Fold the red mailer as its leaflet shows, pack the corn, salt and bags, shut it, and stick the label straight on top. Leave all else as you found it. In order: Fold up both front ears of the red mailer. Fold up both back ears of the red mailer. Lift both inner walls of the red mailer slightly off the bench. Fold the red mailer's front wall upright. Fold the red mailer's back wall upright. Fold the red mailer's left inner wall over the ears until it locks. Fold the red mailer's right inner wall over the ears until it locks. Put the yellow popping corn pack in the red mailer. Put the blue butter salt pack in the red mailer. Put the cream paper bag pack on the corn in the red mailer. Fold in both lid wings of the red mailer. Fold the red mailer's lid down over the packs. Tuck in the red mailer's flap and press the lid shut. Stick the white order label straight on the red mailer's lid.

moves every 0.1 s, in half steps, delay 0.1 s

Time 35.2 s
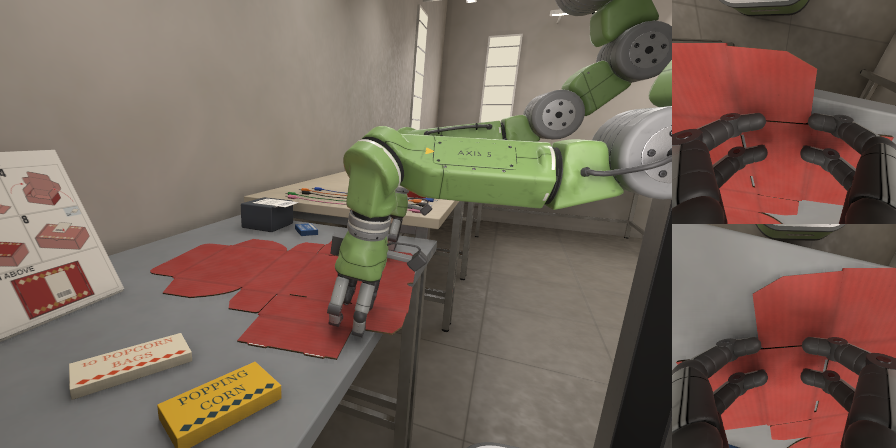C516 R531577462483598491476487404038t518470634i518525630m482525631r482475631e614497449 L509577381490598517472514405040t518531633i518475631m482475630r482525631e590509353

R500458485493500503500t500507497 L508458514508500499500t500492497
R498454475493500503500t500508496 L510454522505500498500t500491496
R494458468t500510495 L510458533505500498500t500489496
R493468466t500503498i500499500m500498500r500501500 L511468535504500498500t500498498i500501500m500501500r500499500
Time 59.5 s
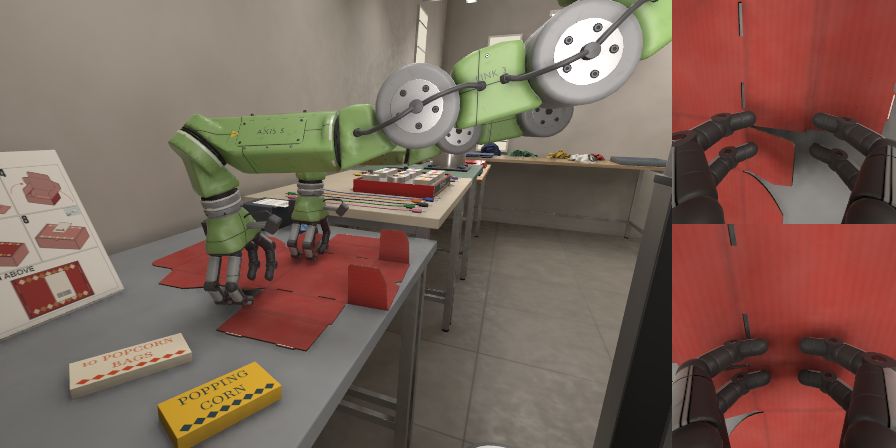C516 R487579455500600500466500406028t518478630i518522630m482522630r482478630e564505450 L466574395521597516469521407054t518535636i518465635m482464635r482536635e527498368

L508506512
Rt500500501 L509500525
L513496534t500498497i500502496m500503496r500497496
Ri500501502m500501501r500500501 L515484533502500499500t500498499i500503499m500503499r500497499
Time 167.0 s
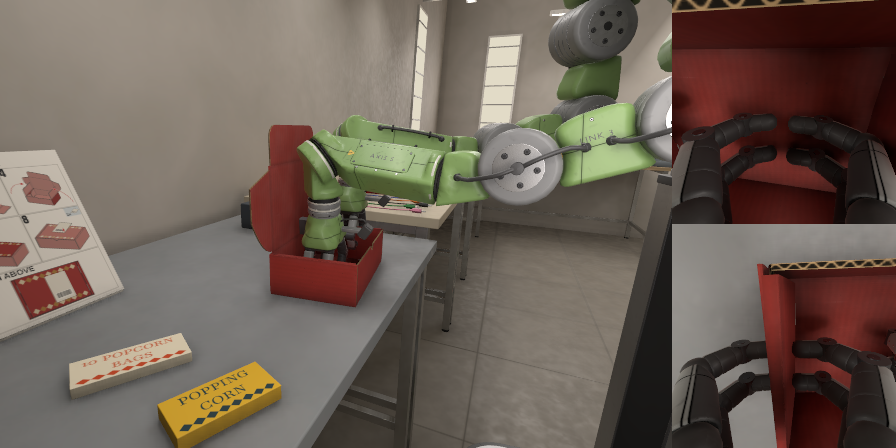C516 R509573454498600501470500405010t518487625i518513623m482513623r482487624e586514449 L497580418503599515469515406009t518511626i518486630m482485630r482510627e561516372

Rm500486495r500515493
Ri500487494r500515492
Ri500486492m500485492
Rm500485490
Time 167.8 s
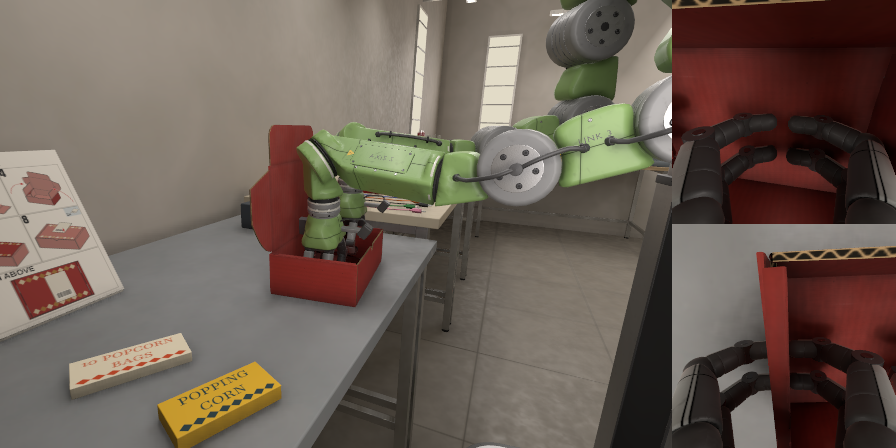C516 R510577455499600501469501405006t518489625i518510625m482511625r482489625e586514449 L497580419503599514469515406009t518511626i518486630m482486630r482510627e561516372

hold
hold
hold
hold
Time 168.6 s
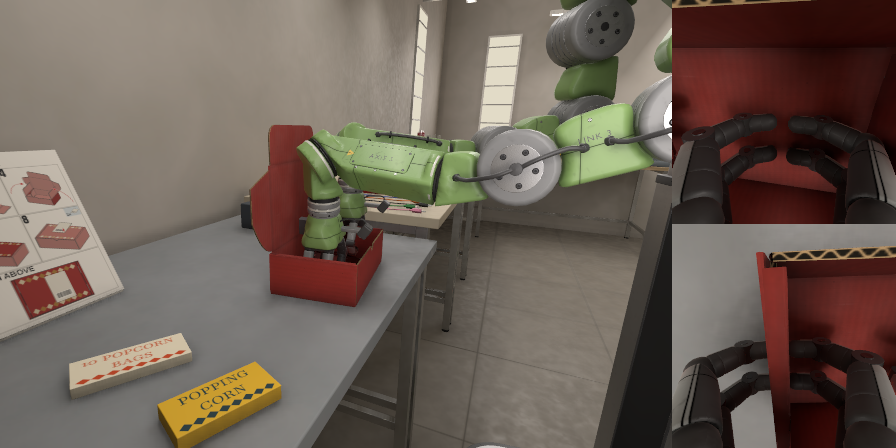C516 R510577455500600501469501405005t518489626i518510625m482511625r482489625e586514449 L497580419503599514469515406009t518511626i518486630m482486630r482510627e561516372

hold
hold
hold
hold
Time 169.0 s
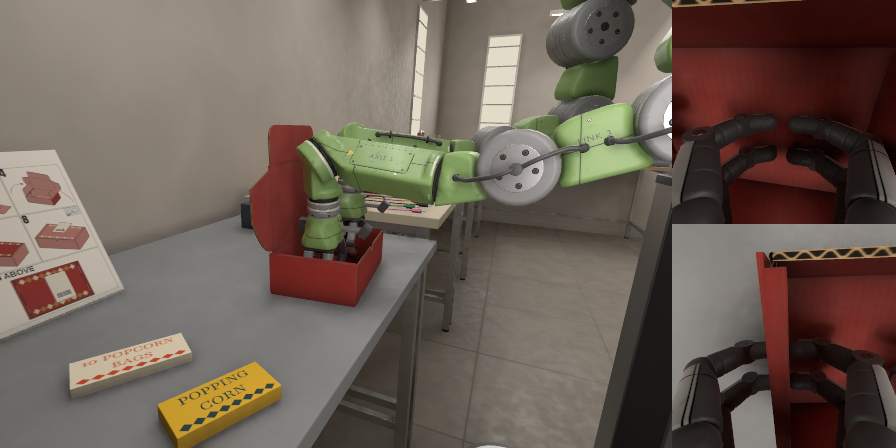C516 R510577455500600501469501405005t518489626i518510625m482511625r482488625e586514449 L497580419503599514469515406009t518511626i518486630m482486630r482510627e561516372

hold
hold
Rr500514492
Ri500485490
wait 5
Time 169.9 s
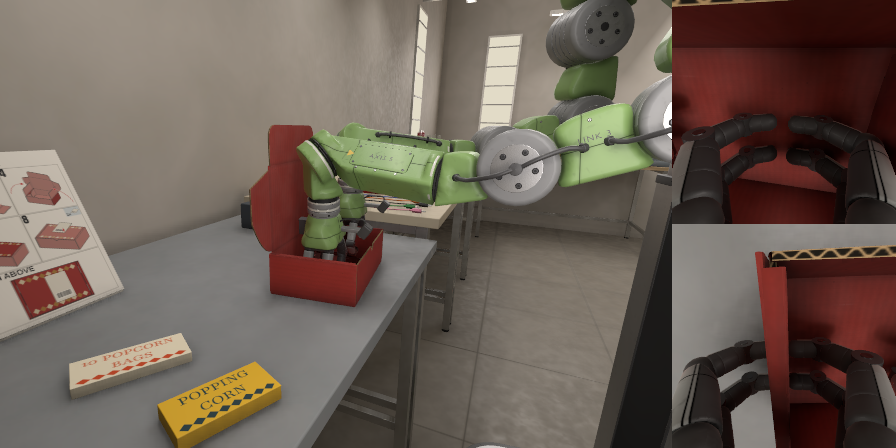C516 R510577455500600501469501405005t518488626i518510624m482511625r482488625e586514449 L497580419503599514469515406009t518511626i518486630m482486630r482510627e561516372

hold
hold
hold
Rm500484488
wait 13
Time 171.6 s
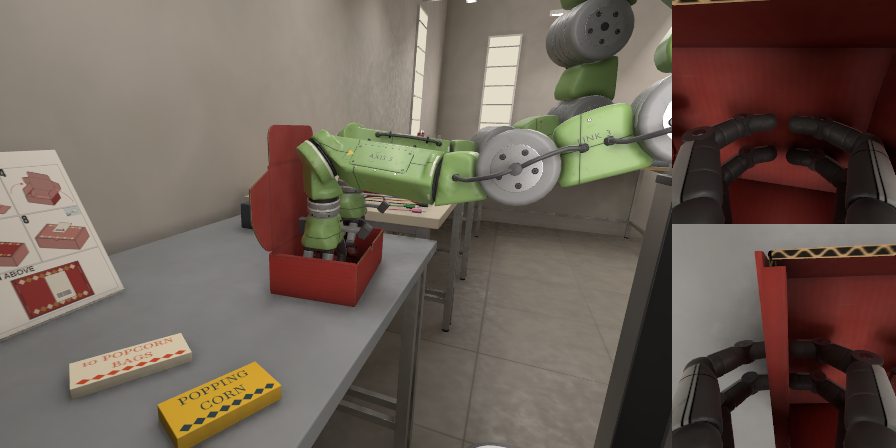C516 R510577455500600501469501405005t518488626i518510624m482510624r482488626e586514449 L497580419503599514469515406009t518511626i518486630m482486630r482510627e561516372

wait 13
Rt500503499i500490494m500488492r500510496
Rt500500501i500495497m500493495r500505499
Rt500497502i500498499m500496497r500501501
Rt500496502i499500500m500498498r500499501
R498506501499500503500t500496502i500502501m500500499r500497501
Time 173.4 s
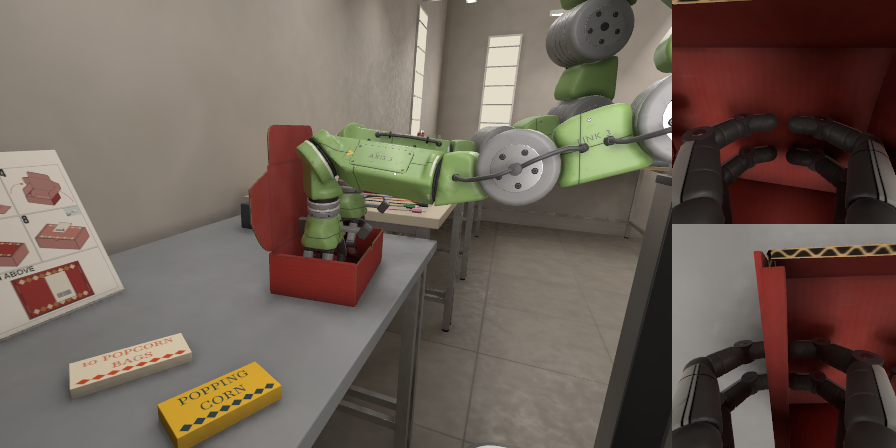C516 R510577455500600501469501405007t518486628i518510624m482510624r482488627e586515449 L497580419503599515469515406009t518511626i518486630m482486630r482510627e561516372

R496502502504500514500t500498500i500505503m500504504
R495496502508500527500t500506499i500498503m500498504r500505500
R495492502510500533500t500506499i500497502r500505500
R496494500508500523500
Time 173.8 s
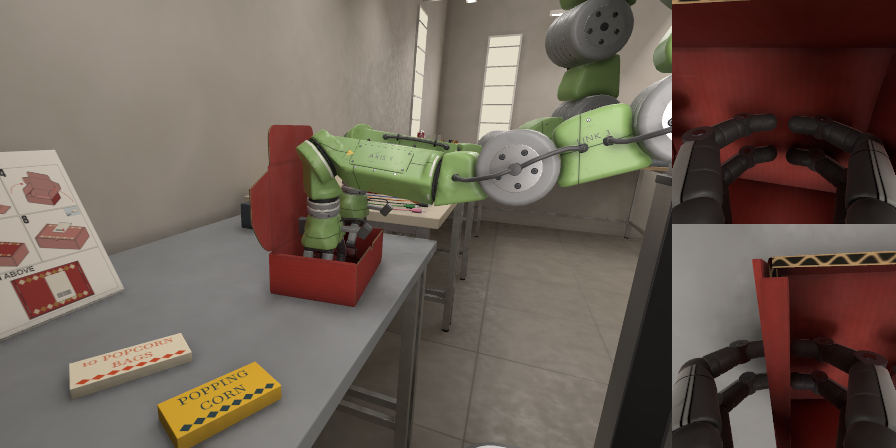C516 R509577455487599505469500405009t518487628i518512627m482512627r482488627e595519448 L497580419503599514469515406009t518511626i518486630m482486630r482510627e561516372

Rt500503500i500496499m500496499r500503499
Ri500497499
R497502499 L497502499500500500500
hold
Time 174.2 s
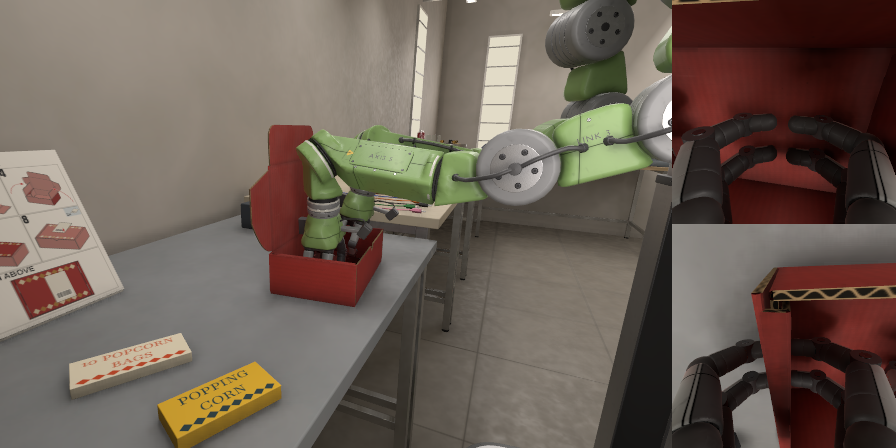C516 R509576455480598507469501405005t518489629i518511628m482511629r482489628e597520448 L497580419503599514469515406009t518511626i518486630m482486630r482510627e561516372

Rr500503499 Lt500504503
hold
hold
Re500488500 L510524493505500496500e503498492
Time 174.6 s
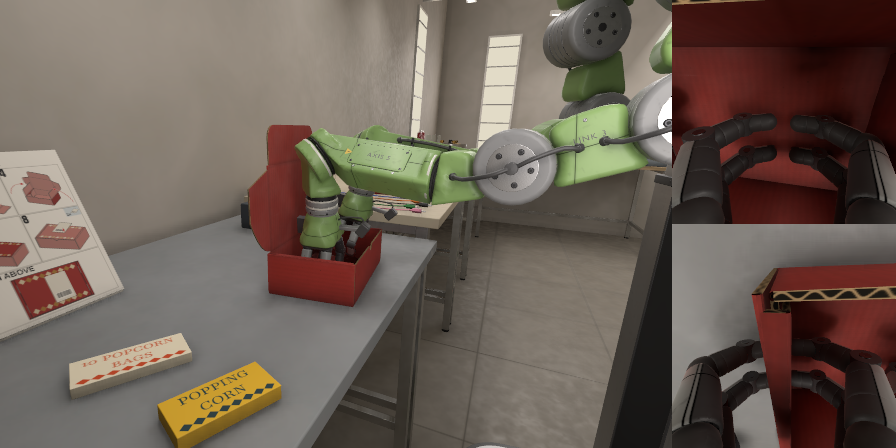C516 R508576455480598507469501405005t518489629i518511628m482511629r482489628e598520448 L496579419503599514469514406012t518513628i518485630m482485631r482513629e561516372

L514538492508500494500
R502500499503500507500 L516540491
R502496499505500515500i500497499
R500492500507500525500
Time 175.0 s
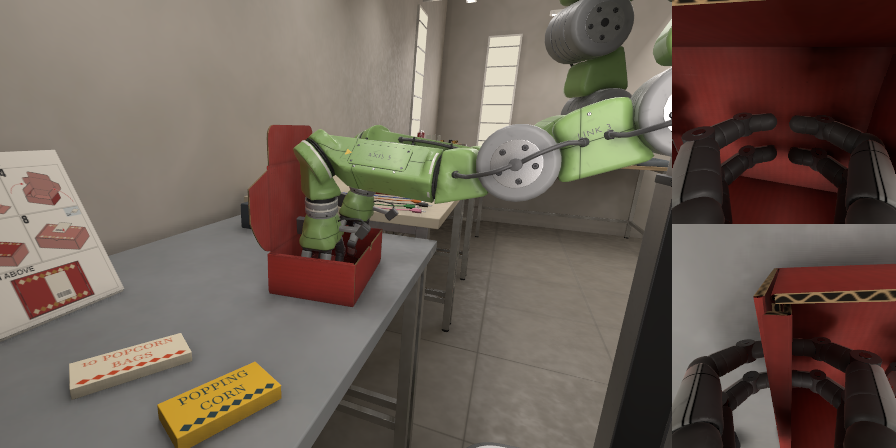C516 R508576455478597508469501405005t518489629i518511628m482511629r482489629e599518448 L496580419503599516469517406011t518512627i518485630m482485631r482512627e561515371

R498490501510500533500
R498490501512500536500
R496490500513500538500t500501499
R496488502513500538500
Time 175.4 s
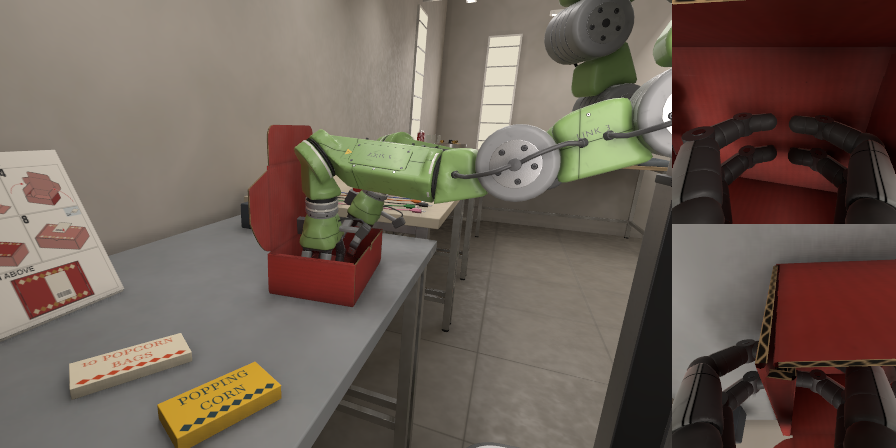C516 R508575455458590514469500405006t518489629i518511629m482511629r482489629e610523447 L496580419503599515469515406010t518512627i518485630m482485631r482512627e561515372

R496490502511500535500
R496498500507498521500
R497504499
R498510501501500502500t500501500i500497499
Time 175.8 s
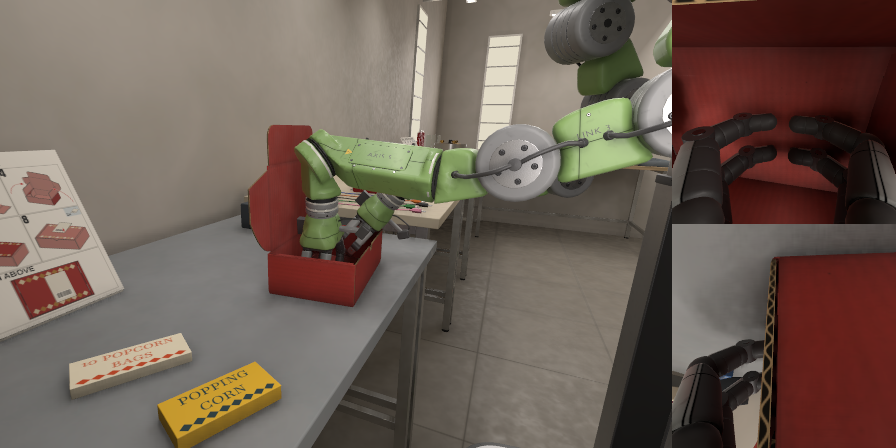C516 R507573456439577520469500405006t518489628i518511628m482511629r482489629e621526447 L496580419503599515469515406010t518512627i518485630m482485631r482512627e561515372

R498516501
R498520501
R500526500i500498500
R500530500
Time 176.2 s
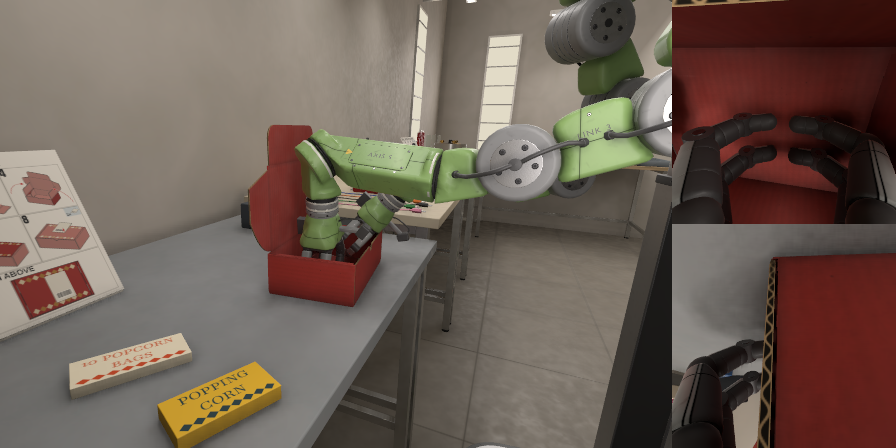C516 R507573456438576520470500405005t518489628i518511628m482511629r482489628e622526447 L497580419503599515469516406010t518512627i518485630m482485631r482512627e561515372

R501536502m500497499r500502500
R501538502
R501542502
R501544502
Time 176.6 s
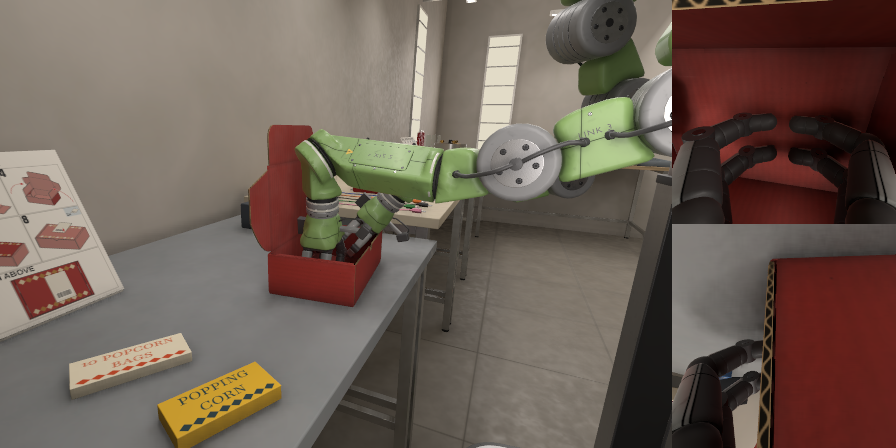C516 R506574456439577519470500405006t518489629i518511628m482511628r482489628e621526447 L497580419503599516468516406011t518512627i518485630m482485631r482513627e561515372

R501546502
R501548502
R502552504
hold
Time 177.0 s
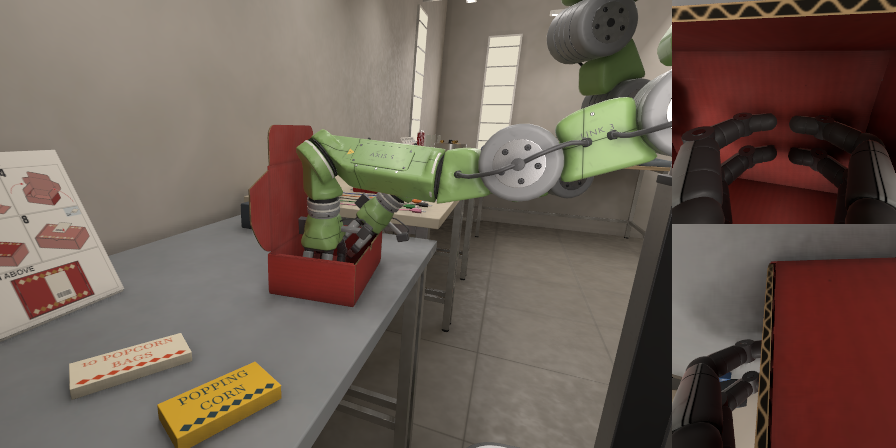C516 R507574455440578519470500405006t518488629i518510628m482510628r482488629e620526447 L497580418503599515469516406011t518512627i518485630m482485631r482513627e561515372

hold
R500550504
hold
hold
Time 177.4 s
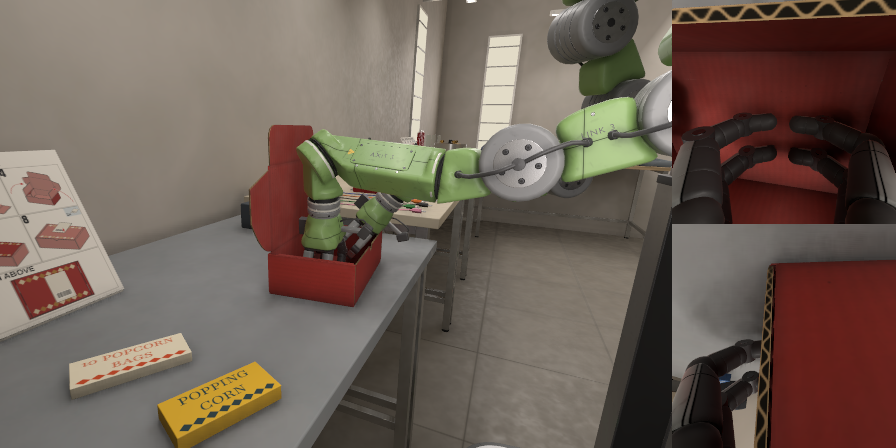C516 R507575455441579518470500405006t518488629i518510628m482510628r482488629e619526447 L497580418503599515469516406011t518512627i518485630m482485631r482513627e561515372

R500540504t500507497i500492496m500491496r500510495 L509536496
R500530504t500513492i500483489m500483489r500519488 L509534496
R499520503t500517488i500478483m500478483r500524482 L509532496
R499510503m500477483 L509528496
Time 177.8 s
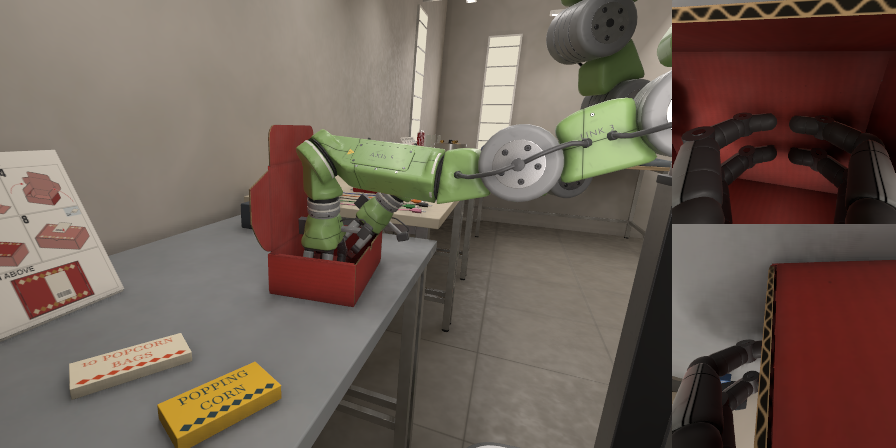C516 R507575455441579519470500405004t518489629i518510628m482510628r482489629e620526447 L497580418503599515469516406011t518512627i518485630m482485631r482512627e561515371

R499500503t501516488 L509526496
R498492501t501513491i500482488m500482488r500519487 L509524496
R498490501t500504497i500493496m500493496r500507496
Rt499499500i500500499m500500499r500499500
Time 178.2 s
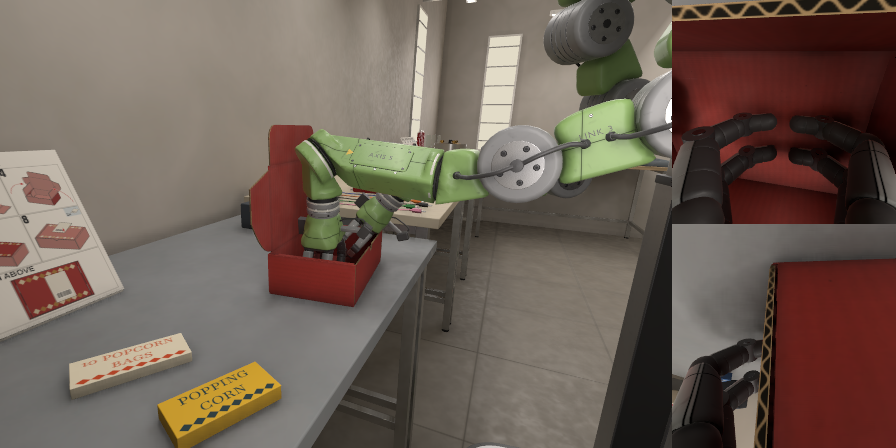C516 R507574456441578519470500405004t518490630i518510629m482510629r482489629e621526447 L497580418504599516469516406011t518512627i518485630m482485631r482513627e562515371

Rt499498500i500501500m500501500
Rt500497499i500502499m500502499r500498499
Rt500497499i500502499m500502499r500497499
Rt500495500i500505500m500505500r500494500
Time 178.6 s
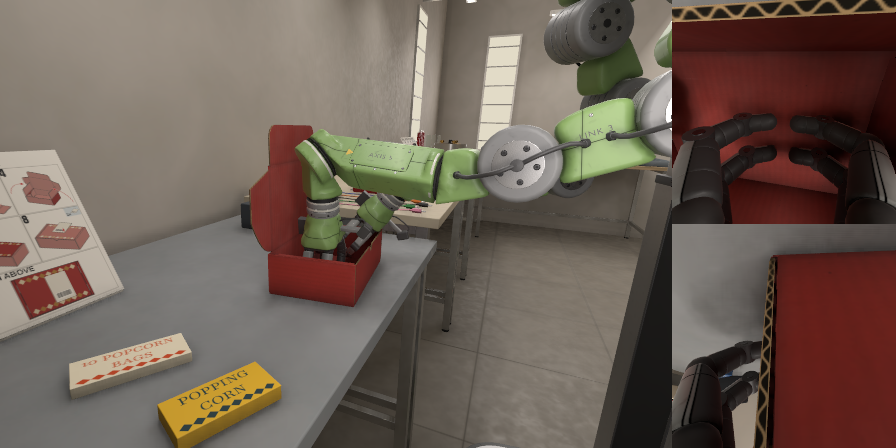C516 R506573456439577520469500405009t517487629i518512629m482512629r482488629e621526447 L497580418504599516469516406011t518512627i518485630m482485631r482513628e562515371

Rt501495501i500507501m500506501
Ri500505501r500496501
Rt501498501i500503501m500503501r500498501
Ri500501501m500501501
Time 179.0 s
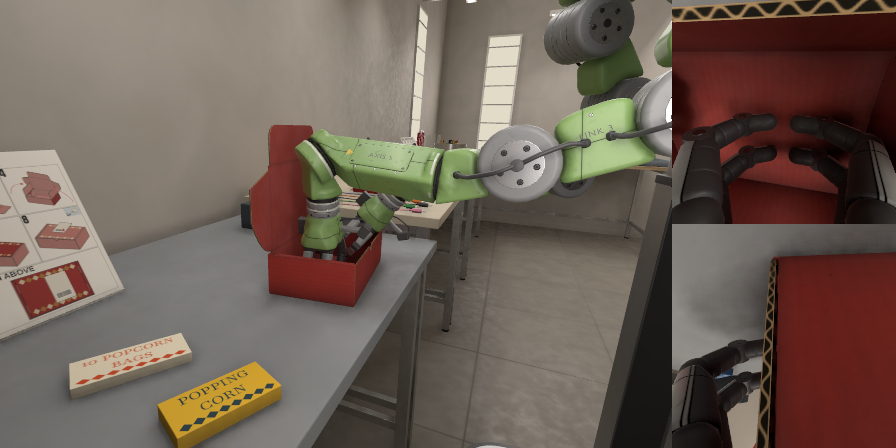C516 R507573456439577520469500405020t518482630i518518630m482518630r482482630e622526447 L497580418504599516469516406011t518512627i518485630m482485631r482513628e562515371

Rr500499501
R500500500499500498500 L509522496
R498488501497500488500 L509504496503500497500
R497472499492500477500 L509484496501500497500
R501458497488500468500 L506452499494500501500
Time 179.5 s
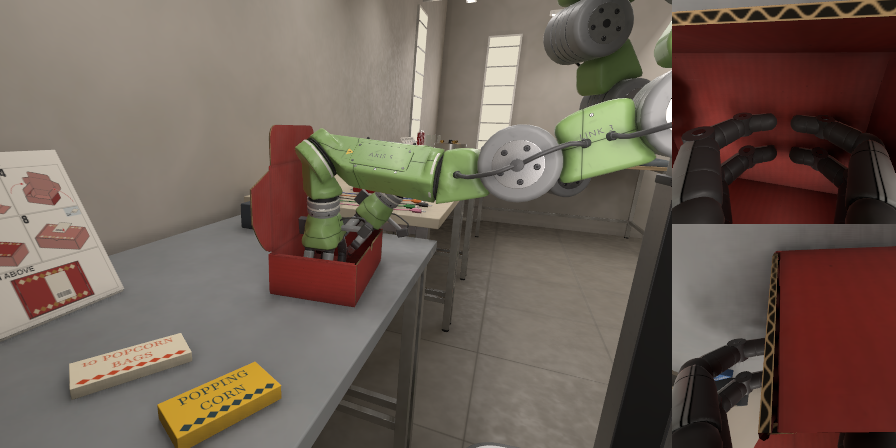C516 R506572456443580518469500405021t518481631i518519630m482519630r482481631e620526447 L498579418505599516469516406013t518514629i518485630m482485631r482514629e562515371

R505450498487500460500 L502422504486500504500
R507446497487500456500 L502412499483500505500i500499500m500499500
R509444500486500454500t500499500i500501500m500501500r500499500 L499414492485500505500t500502500i500498500m500498500r500502501
R509448509486500458500 L491428471488500503500t500504500i500495500m500495500r500505501
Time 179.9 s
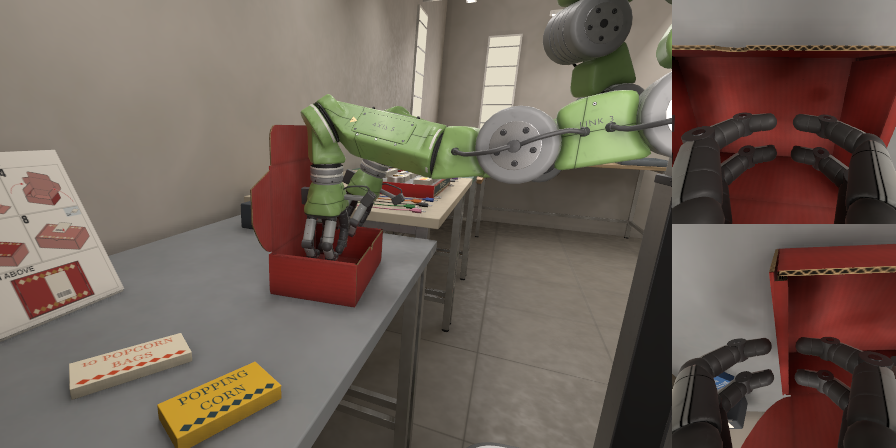C516 R508560455472596509470500405022t518481631i518519630m482519630r482481631e601515448 L498561417502600505469505405015t518516630i518485630m482485631r482516630e562507374

R511452519487500462500 L484442450492500501500
R515458528490500467500 L478458426
R517462538492500473500 L474466413498500501500
R519466548495500483500 L472474407
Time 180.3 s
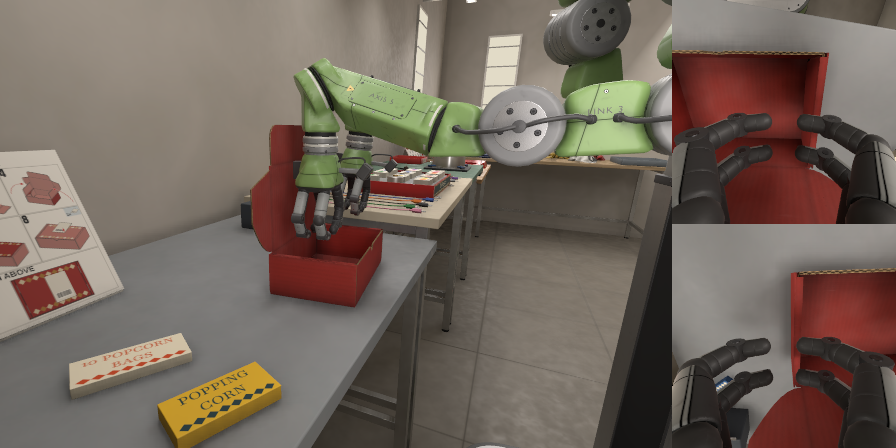C516 R511552460494600502470500405023t518480631i518520630m482520630r482480631e591506450 L494552406501600502469502405023t518519630i518481630m482481631r482520631e561503371

R520468555498500490500 L472478407
R521472556 L471482406
R519474553 L474484411e485498472
R515484533 L484490444e490502483
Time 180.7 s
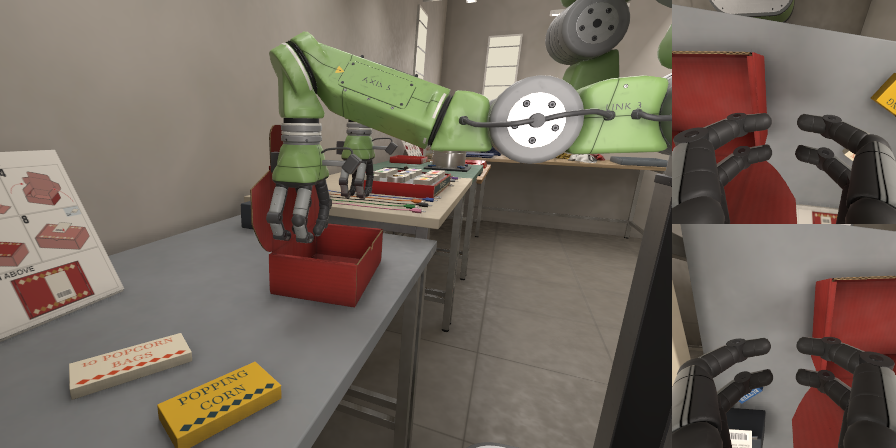C516 R515546472500600500470500405023t518480631i518520630m482520630r482480631e588500454 L487548386500600502469502405023t518520630i518480630m482480631r482520631e560502364

L496496480e496502495
R503500501 Le498500501
hold
hold
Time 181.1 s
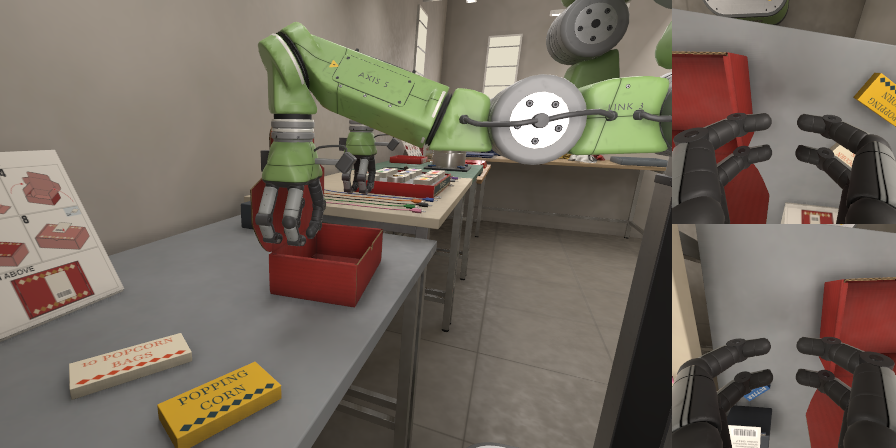C516 R516545474500600500470500405023t518480631i518520630m482520630r482480631e589499456 L486547381501600501469501405023t518520630i518480630m482480631r482520631e559502361

hold
R504498498 L504498500
L506498499
R504498498 L506498499
hold
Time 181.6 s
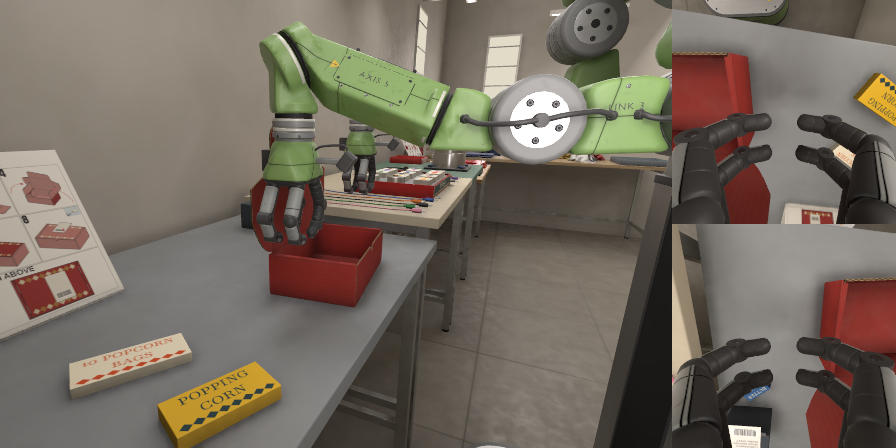C516 R516544474500600500470500405023t518480631i518520630m482520630r482480631e589499456 L486547381500600501469501405023t518520630i518480630m482480631r482520631e559502361

hold
hold
Lt500504504i500496504m500496504r500503503
Lt500514511i500483513m500483512r500517512
Lt500532517i500463518m500463517r500537517
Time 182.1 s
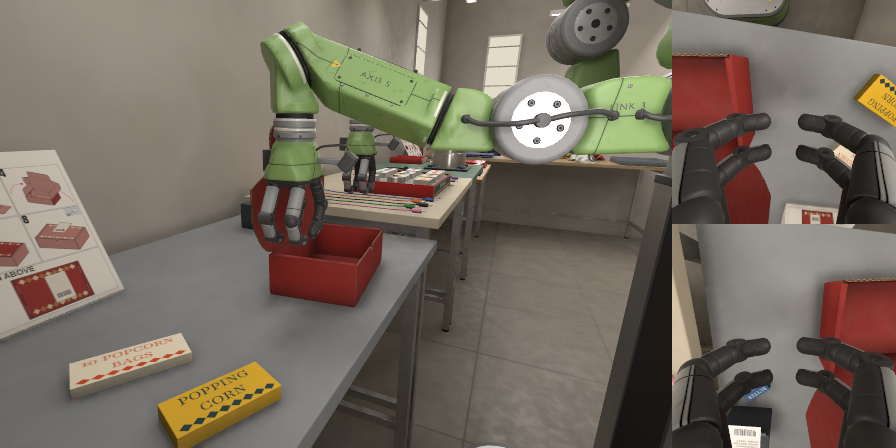C516 R516544474500600500470500405023t518480631i518520630m482520630r482480631e589499456 L487547381500600501469501405028t518522633i518478633m482478633r482522633e559502361

Lt500542513i500453512m500453512r500547512
Lt500535505i500467504m500467504r500533504
Lt500524499i500480498m500480498r500520498
hold
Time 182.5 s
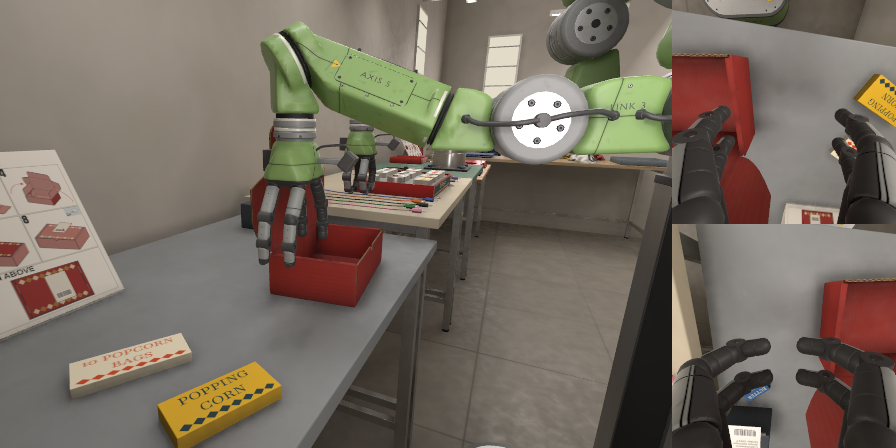C516 R516544474500600500470500405023t518480631i518520630m482520630r482480631e589499456 L487547381500600501469501405118t518566648i518432648m482432648r482568648e559502361

Lm500495499
hold
Rt500496504i500503504m500504504r500496504
Rt500483513i500517513m500517513r500483513
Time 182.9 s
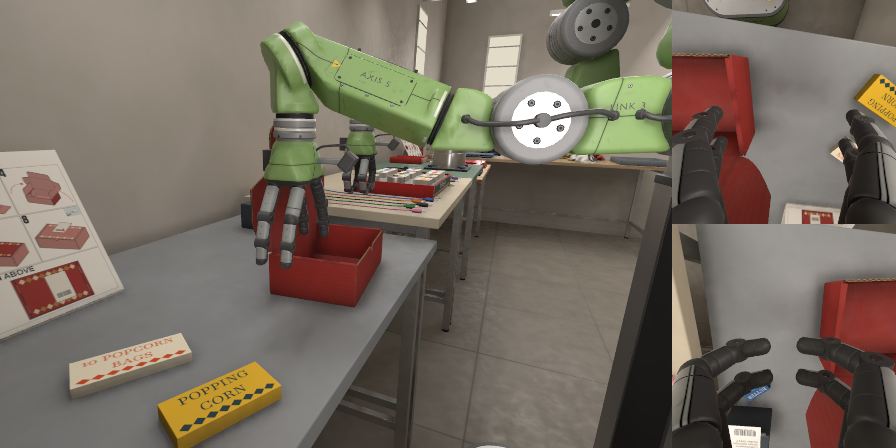C516 R516544474500600500470500405023t518480631i518520631m482520630r482480631e589499456 L487547381500600501469501405126t518574647i518427647m482426646r482573646e559502361

Rt500465517i500537517m500537517r500463517
Rt500457512i500547512m500547512r500453512
Rt500465503i500533504m500534504r500467504
Rt500479498i500520498m500521498r500480498
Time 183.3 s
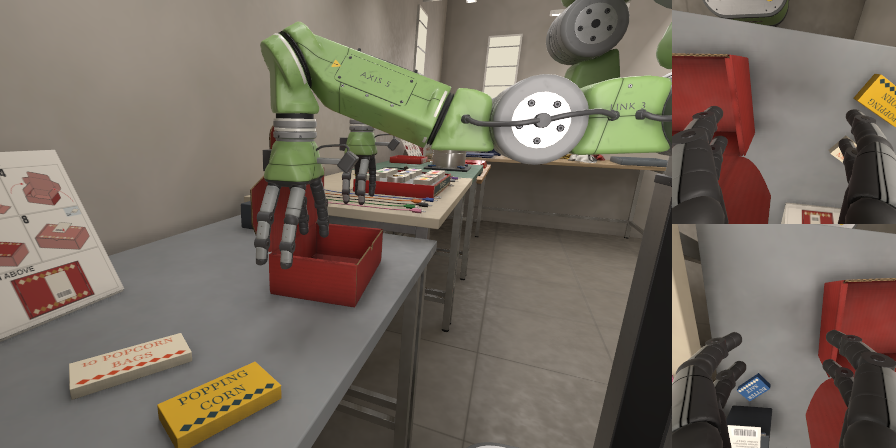C516 R516544474500600500470500405105t519440649i518562649m482561649r482438649e589499456 L487547381500600501469501405126t518574647i518427647m482426646r482573646e559502361

Ri500508498r500492498
hold
Rt500499500
R503498501t500502500i500499500m500499500r500501500 L501498497500498500500t500499500i500501500m500502500r500498500
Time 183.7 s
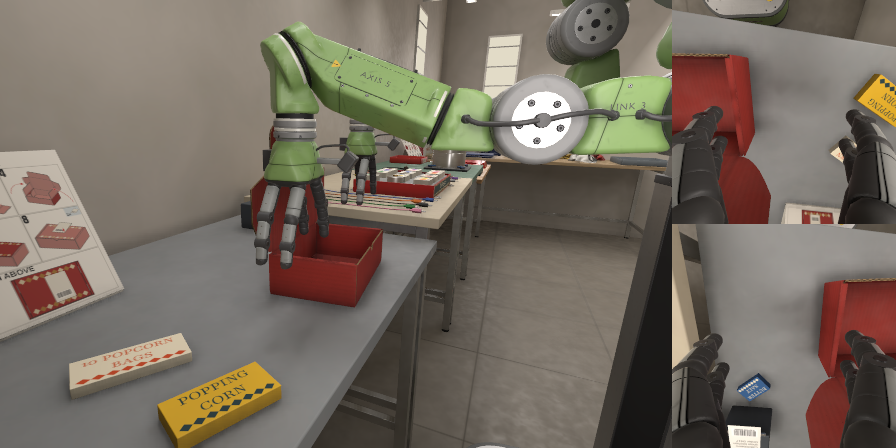C516 R516544474500600500470500405126t519426646i518574647m482574646r482426647e589499456 L487547381500600501469501405126t518574647i518427647m482426646r482573646e559502361

R514492522t500512500i500493500m500493500r500507500 L491508465500480500500t500493500i500506500m500507500r500493500
R531482550498498501500t500513500i500488500m500488500r500512500 L476520421500452500500t500488500i500511500m500512500r500488500
R529484546t500511500i500489500m500488500r500511500 L467528392500434500500t500489500i500511500m500512500r500488500
R515492519t500507500i500489500m500489500r500510500 L466528384498430501500t500491500i500510500m500511500r500489500
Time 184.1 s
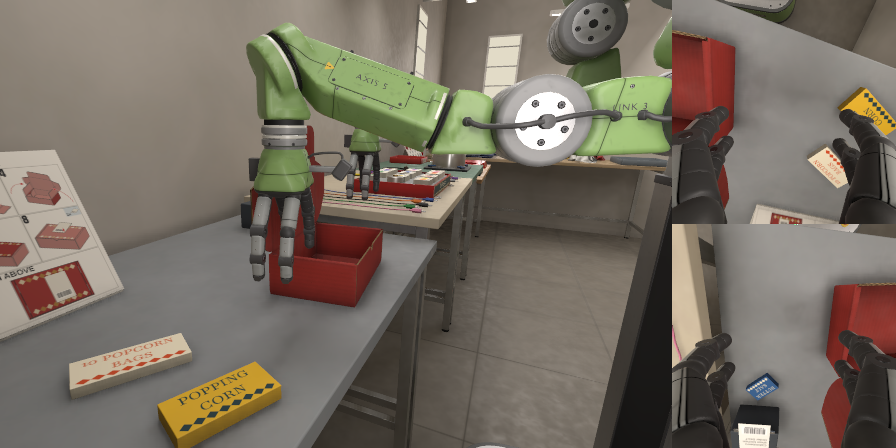C516 R520542481500600499470499404110t519438647i518564647m482564647r482436647e591499457 L483550370501600501492501400114t518565647i518435647m482436647r482564647e558502359

R503498503t500505500i500489500m500488500r500511500 L464528385498430501500t500494500i500510500m500511500r500488500
Rt500504500i500489500m500488500r500511500 L464528385498430501500t500495500i500510500m500511500r500490500
Rt500505500i500489500m500488500r500510500 L464528385498430501500t500495500i500509500m500504500r500495500
Rt500506500i500489500m500488500r500511500 L465526386496432502500t500493500i500503500m500504500r500497500
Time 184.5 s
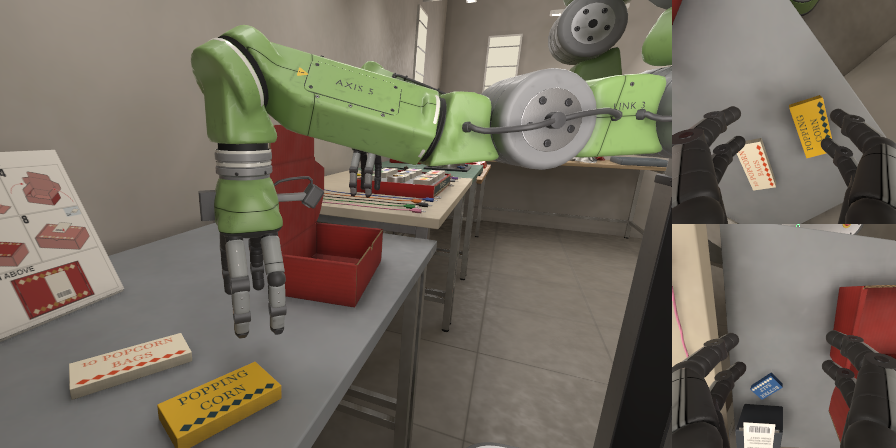C516 R521542482500600499471499404090t519445647i518551647m482551647r482448647e591498458 L475556346501600501542501409093t518556647i518447647m482449647r482551647e552502350

Rt500507500i500489500m500488500r500511500 L477516418496452502500t500498500i500501500r500497500
Rt500508500i500489500m500488500r500511500e498498501 L493506464499478503500t500493500i500516499m500519499r500481499e489508485
R504498500t500509500i500488500m500488500r500511500 Lt500500499i500502500m500501500r500499500
Rt500509500i500488500m500488500r500512500 L503496501t500498500i500498500m500497500r500504500
